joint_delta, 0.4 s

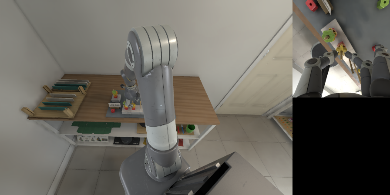R joints 13 18 2 121 -14 48 48, 496 -88 120, 0 0 -100, 33 -94 0, 21, tips 0 -23 176, 30 107 171, 0 21 179, -30 95 176. Torso joints 702. Base. Head -33 49. Camera 6 114 788, 55 -36 -75, -55 -84 0

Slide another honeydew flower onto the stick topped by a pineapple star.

R504487498419470611437516t500491500i500516488m500508500r500525485 B500500500 E500500
